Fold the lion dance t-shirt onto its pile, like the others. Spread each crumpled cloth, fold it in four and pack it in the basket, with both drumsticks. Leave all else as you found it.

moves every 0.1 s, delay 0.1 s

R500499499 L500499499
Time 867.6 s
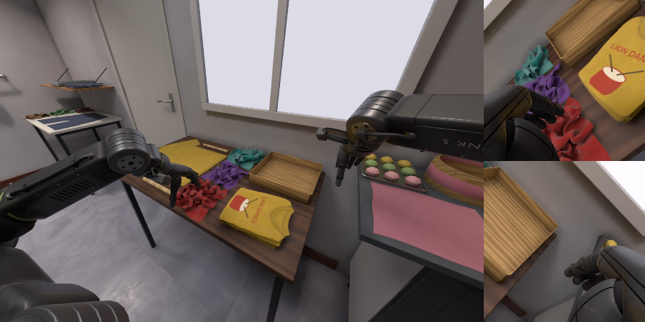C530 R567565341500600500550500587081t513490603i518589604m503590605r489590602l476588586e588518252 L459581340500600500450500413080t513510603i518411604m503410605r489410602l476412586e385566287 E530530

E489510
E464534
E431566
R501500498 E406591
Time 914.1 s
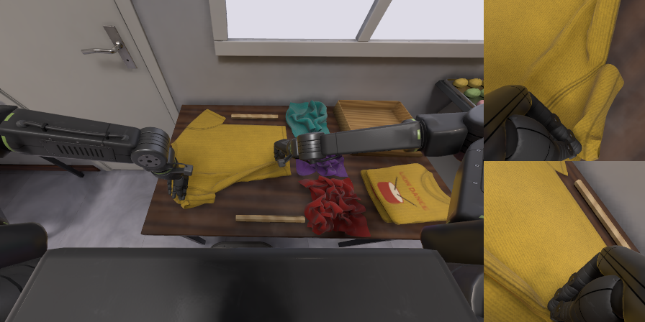C558 R534632332502600495464505593000t511540604i518542605m503539606r490538602l476540592e605551290 L453621290492577437490436424000t511460604i518461604m505453608r489462602l477460591e387540283 E500558

hold
Rt506528482m502491494
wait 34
R500498500502500501500t505523486i497483491m501494496r499502501l500502500
R500496500503500502500t503504497i499499499m500509502r499507501l498510501
R500494500505500502500t502484502i500515501m500520501r499521501l499519501
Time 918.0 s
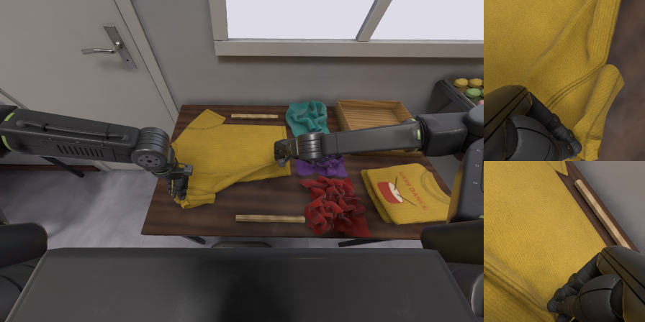C558 R534632332502600496464505593000t512545603i519541605m503537605r490539602l477540592e605551290 L453621290492577437490436424000t511460604i518461604m505453608r489462602l477460591e387540283 E500558

R500494500506500502500t501473503i501519501m500523500r499521500l501523500
R500495499506500502500t501474503i499516500m499522502r500513500l502516499e507511492
R500496499506500502500t500481501i499510499m500510500r501508499e508513491
R500498498
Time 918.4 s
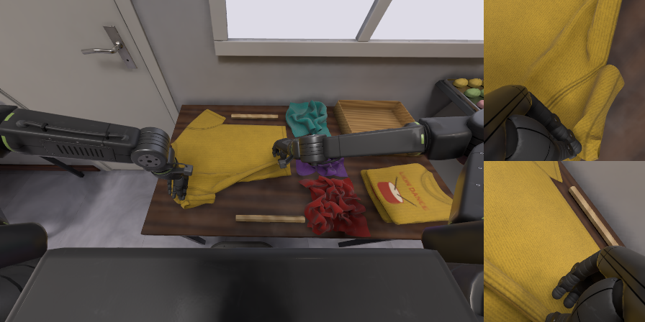C558 R534631332500600501464499593022t513525605i519559606m503560606r488559603l476563592e607553288 L453621290492577437490436424000t511460604i518461604m505453608r489462602l477460591e387540283 E500558

R501499497
hold
R500499496t500499500
R500500496
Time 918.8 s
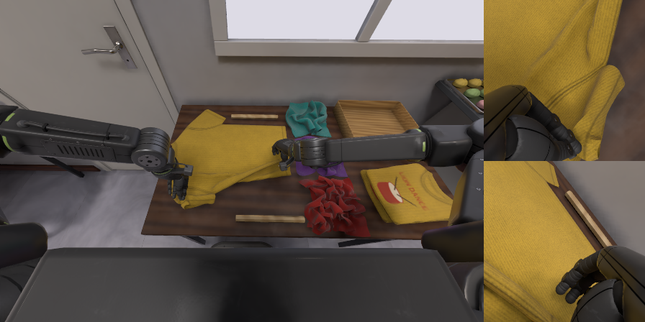C558 R534630332499600504464496593033t513517605i518563605m503563606r489563602l477565592e608555286 L453621290492577437490436424000t511460604i518461604m505453608r489462602l477460591e387540283 E500558

R500502497
R500505497
R500507498
R500509498
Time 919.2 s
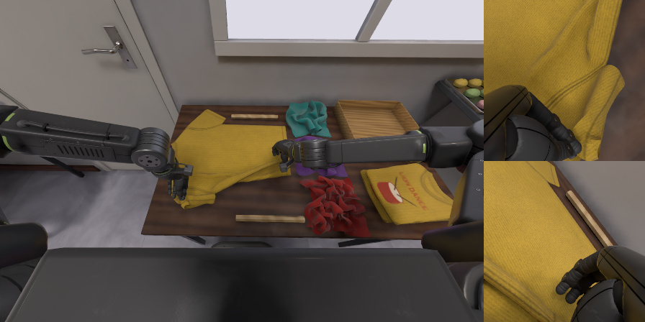C558 R534631331499600504464495593034t513516604i518563605m503563606r489563602l477565592e609556286 L453621290492577437490436424000t511460604i518461604m505453608r489462602l477460591e387540283 E500558

R500509498
hold
R500504499
R500501499
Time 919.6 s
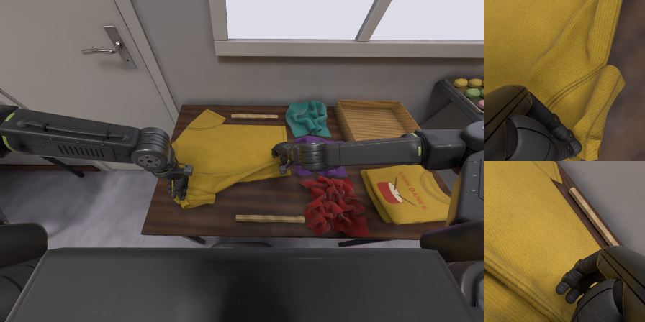C558 R534634331499600504465495593034t513516604i518563605m503563606r489563602l477565592e608558286 L453621290492577437490436424000t511460604i518461604m505453608r489462602l477460591e387540283 E500558

hold
hold
Rt500503500i500498500m500496500r500497500l500497500
Rt500505500i500495500m500494500r500495500l500495500
Rt500505500m500494500
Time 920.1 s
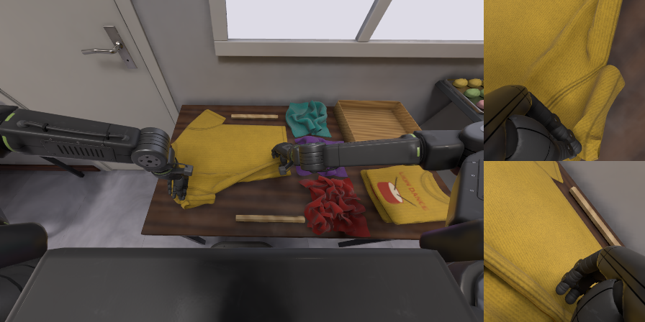C558 R534634331499600504464495593031t513518605i518562605m503561606r489562602l477563592e608558286 L453621290492577437490436424000t511460604i518461604m505453608r489462602l477460591e387540283 E500558

Rt500504500i500495500m500494500r500495500l500495500
Rt500504500i500495500m500494500r500495500l500495500
Rt500504500i500495500m500494500r500495500l500495500
Rt500504500i500495500m500494499r500495500l500495500
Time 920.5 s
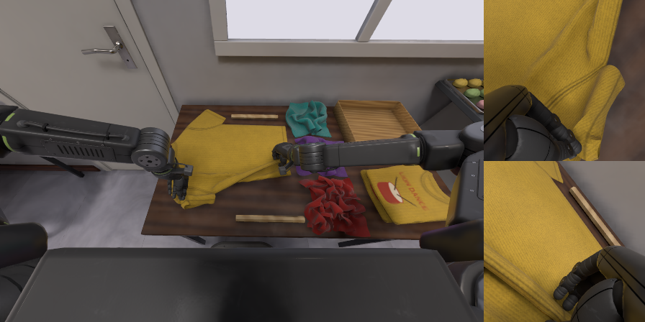C558 R534634331499600504464495593020t513522605i518556605m503554606r489556602l477558592e608558286 L453621290492577437490436424000t511460604i518461604m505453608r489462602l477460591e387540283 E500558

Rt500504500i500495500m500494499r500495500l500495500
Rt500505500i500495500m500494500r500495500l500495500
Rt500505500i500495500m500495500r500495500l500494500
Rt500505500i500495500m500495500r500495500l500494500
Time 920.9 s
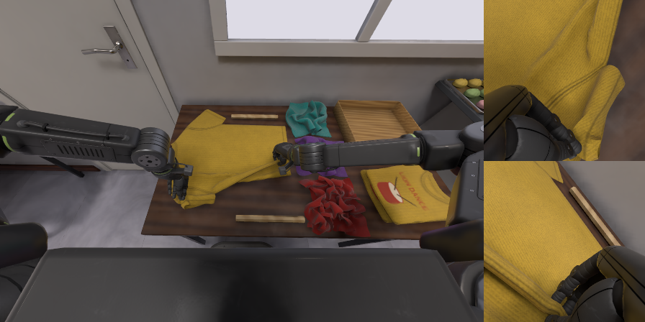C558 R534634331499600504464495593007t513528605i518549605m503546605r489549602l476551592e608558286 L453621290492577437490436424000t511460604i518461604m505453608r489462602l477460591e387540283 E500558

Rt499505500i500495500m500494500r500495500l500494500
Rt499505500i500494500m500495500r500495500l501494500
Rt500506500i500494499m500496500r500495500l501494500
Rt500508499i500493498r500495500
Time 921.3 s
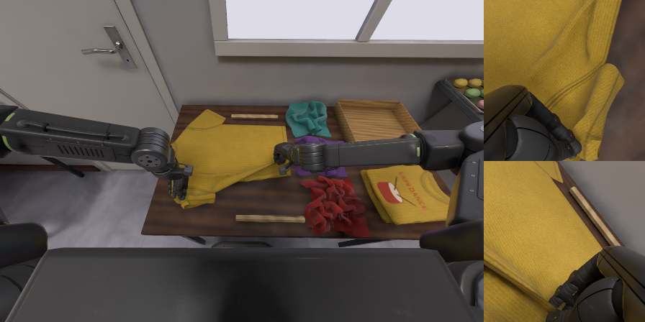C558 R534634331499600504464495593000t513531605i518545606m503541606r489544602l476544592e608558286 L453621290492577437490436424000t511460604i518461604m505453608r489462602l477460591e387540283 E500558

Ri499496499r500496500
Rt501519493i498491496m501493496
Rt503531485i497484493m502490494
Rt506539477i497478489m502487492
Rm503488493
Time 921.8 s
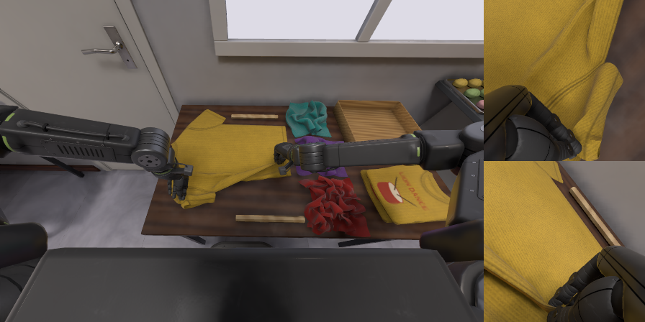C558 R534634331499600504464495593000t512534605i518544606m502540606r489539602l477540592e608558286 L453621290492577437490436424000t511460604i518461604m505453608r489462602l477460591e387540283 E500558

Rt505536478
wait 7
R501495498499501500500
R501489496497501499500 L500500499
R502484493495502498500 L500501499
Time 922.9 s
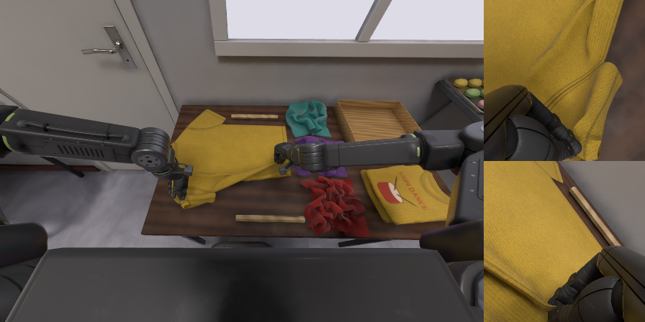C558 R534634331499600504465496593000t513535605i519543606m503540606r489539602l477540592e608558286 L453621290492577437490436424000t511460604i518461604m505453608r489462602l477460591e387540283 E500558

R502480491493503498500
R502478489491504497500 L500502499
R503477487490505497500
R503479485489506497500 L500502499
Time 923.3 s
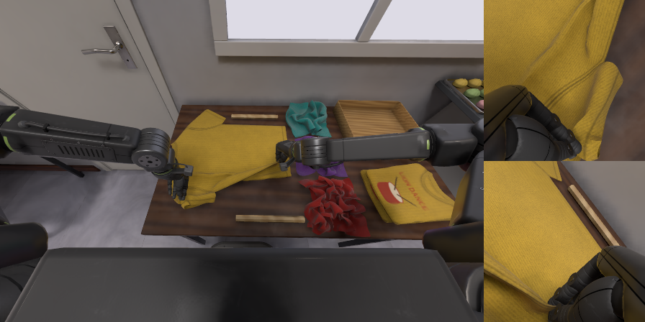C558 R535629328500600498467502594000t513535605i519543606m503540606r489539602l477540592e609554286 L453622290492577437490436424000t511460604i518461604m505453608r489462602l477460591e387540283 E500558

R503480483489506496500 L500502499
R503482481488506496500 L500502499
R503484479488506496500 L500502499
R503486477488507497500 L500502499
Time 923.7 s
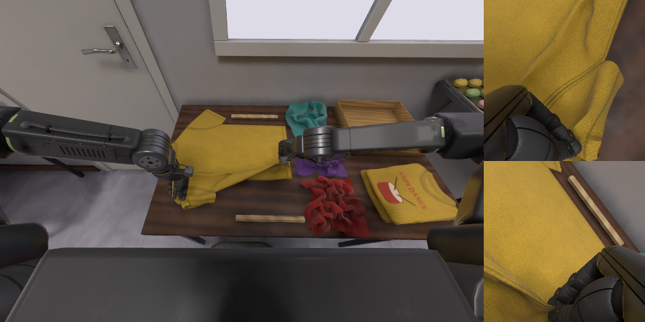C558 R536623323503599487473514595000t513535605i519544606m503540606r489539602l477540592e609549286 L453622290492577437490436424000t511460604i518461604m505453608r489462602l477460591e387541284 E500558

R503488475488507497500e497488501 L500502499
R503490474488507497500e498488501 L500502499
R503494474487507497500 L500502499
R503498474488507498500 L500502499
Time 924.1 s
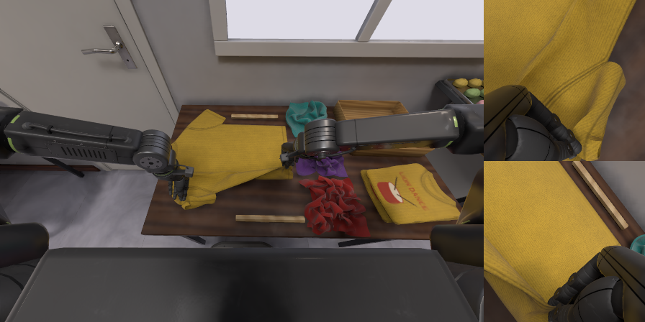C558 R537619316505597474481526595000t513535605i519544606m503540606r489539602l477540592e609545286 L453623290492577437490436424000t511460604i518461604m505453608r489462602l477460591e387541284 E500558

R503503474488506498500 L500502499
R503507475489506499500 L501502499
R502510475490505499500 L501502499
R502511477491504499500
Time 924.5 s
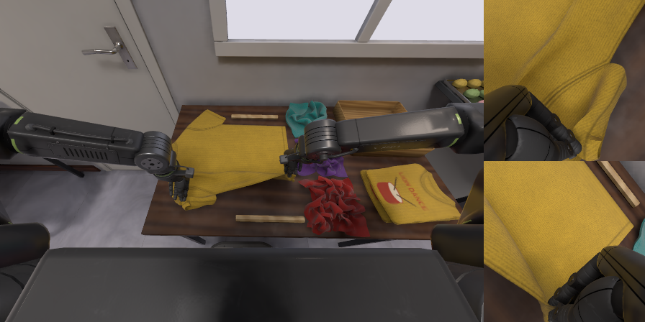C558 R538619309505593464487537592000t513535605i519544606m503540606r489539602l477540592e609545286 L453624290492577437490436424000t511460604i518461604m505453608r489462602l477460591e387542284 E500558

R502511481493503499500 L500501499
R501508487495502499500
R501505492
hold
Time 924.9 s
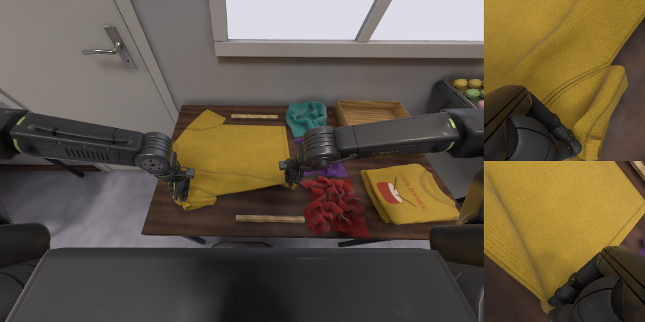C558 R538622302504589455492545589000t513535605i519544606m503540606r489539602l477540592e609547286 L453625290492577437490436424000t511460604i518461604m505453608r489462602l477460591e387542284 E500558

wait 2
R500499499
L500499500
R500498501 L500496502
R500498503 L500492505
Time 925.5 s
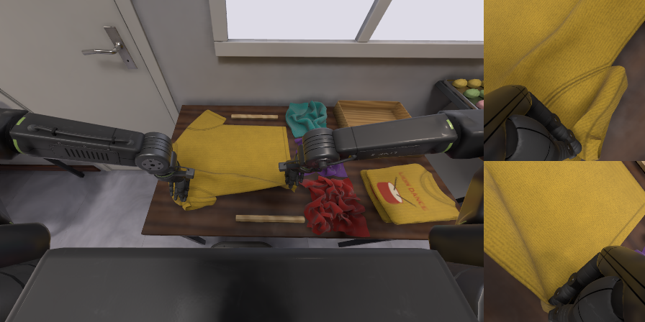C558 R538623301504588454492547588000t513535605i519544606m503540606r489539602l477540592e609547286 L453625290492577437490436424000t511460604i518461604m505453608r489462602l477460591e387542284 E500558

R500497505 L500488509
R500497507 L500486512501500501500
R500497508 L500484514
R501497509 L500483516
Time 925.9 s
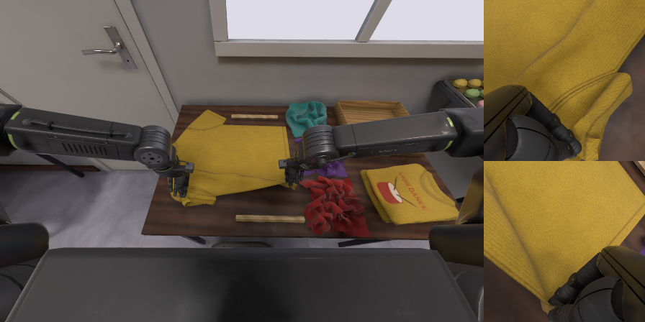C558 R538622302504589454492547588000t513535605i519544606m503540606r489539602l477540592e608546286 L453622292492577437490436423000t511460604i518461604m505453608r489462602l477460591e387541284 E500558

R501498510 L500483518502500500500
R501498511499501500500 L500484520
R501499512 L500486523502500500500
R501499512499502500500 L500487525502500500500
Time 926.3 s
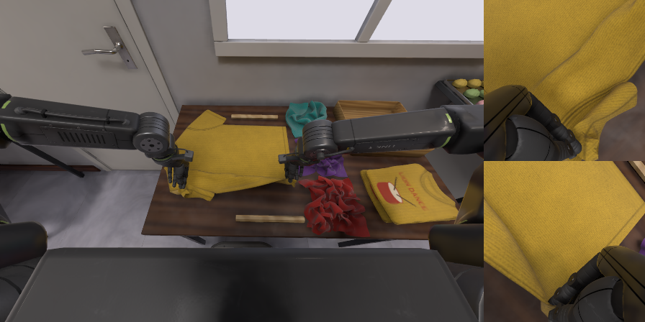C558 R538622306504588453492547588000t513535605i519544606m503540606r489539602l477540592e608546287 L453617299492578438491438422000t511460604i518461604m505453608r489462602l477460591e388538284 E500558

R501500513499502500500 L501488528503500499500
R501501514498502500500 L501488530e508492506
R501501514498502499500e493496507 L501490531503500499500
R501501514498502499500e493496507 L500492533
